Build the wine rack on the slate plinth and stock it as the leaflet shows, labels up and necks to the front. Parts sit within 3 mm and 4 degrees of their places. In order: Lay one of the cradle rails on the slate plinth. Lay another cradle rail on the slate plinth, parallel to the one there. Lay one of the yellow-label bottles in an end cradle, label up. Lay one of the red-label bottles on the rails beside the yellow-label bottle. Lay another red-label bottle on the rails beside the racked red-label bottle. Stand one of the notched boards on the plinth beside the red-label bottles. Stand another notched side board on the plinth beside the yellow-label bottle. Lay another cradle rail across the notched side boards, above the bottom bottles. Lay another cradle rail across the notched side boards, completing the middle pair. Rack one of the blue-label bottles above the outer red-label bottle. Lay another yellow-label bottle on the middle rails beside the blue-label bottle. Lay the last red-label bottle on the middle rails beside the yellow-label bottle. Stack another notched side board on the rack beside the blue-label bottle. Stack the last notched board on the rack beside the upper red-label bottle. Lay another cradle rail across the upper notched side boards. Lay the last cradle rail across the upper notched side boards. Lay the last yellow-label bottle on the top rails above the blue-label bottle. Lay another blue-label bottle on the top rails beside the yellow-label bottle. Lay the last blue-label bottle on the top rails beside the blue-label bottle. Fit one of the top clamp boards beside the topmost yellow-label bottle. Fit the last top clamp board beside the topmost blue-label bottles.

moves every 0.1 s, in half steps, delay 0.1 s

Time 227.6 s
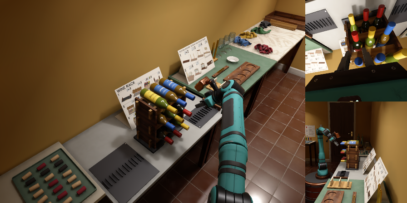C540 R574697479452575545431500427036

R610602610
R610600610
R609600609
R607600610
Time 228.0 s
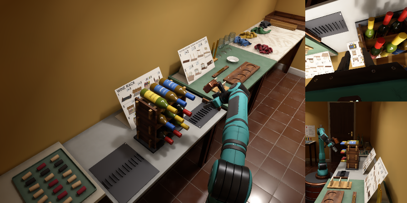C540 R593714498452575545431499427036

R609600609
R608600610
R609598609
R607600610
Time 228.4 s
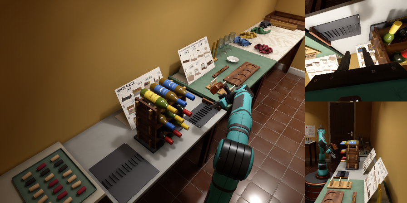C540 R607727512452575545431499427036

R608598610
R607600610
R606600609
R602596604
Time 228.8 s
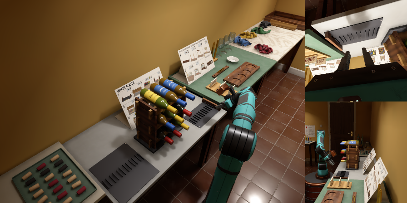C540 R625744531452575545431499427036

R594590599
R576574580
R554556559
R530534535
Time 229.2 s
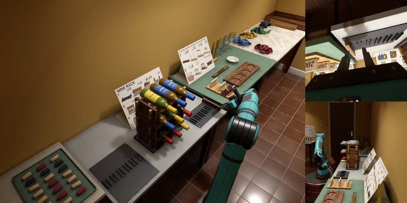C540 R637756544452575545431499427036

hold
hold
R503498500
hold
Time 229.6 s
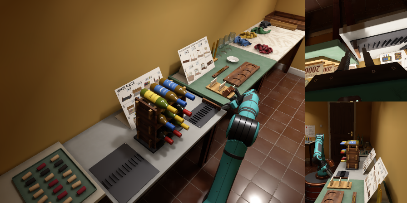C540 R641761549452575545431500428036

hold
R493510507500502500500
R484522515
R475536524
R471542525
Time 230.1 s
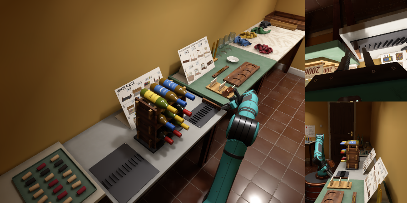C540 R640764551452575546430500428036

R474536522
R481526515501500499464
hold
hold
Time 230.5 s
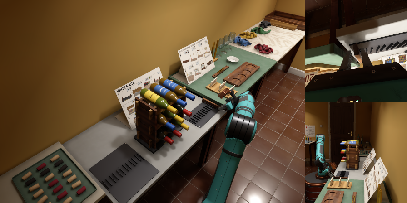C540 R636769554453575546430500428017

hold
R497498500
R497478500
R497452500
R497414497
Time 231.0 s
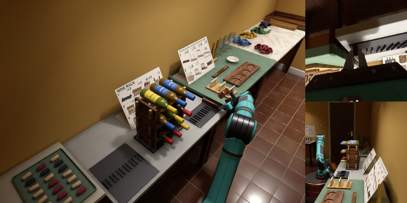C540 R636769554453575546430500428013

R493382493
R473364481
R450354471
R427350459
